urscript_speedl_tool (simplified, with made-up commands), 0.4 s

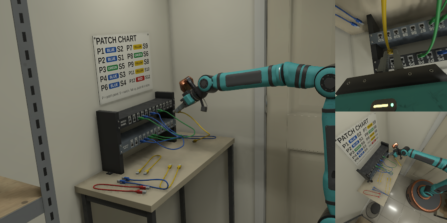R 31 393 1692, -68 62 40, -51 0 -86, 13. Camera 599, -1 23 97, 100 6 0

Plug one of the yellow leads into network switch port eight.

speedl(in_tool([0.090, 0.143, 0.102, 0.00, 0.00, 0.00]), a=5)
rq_move(255)
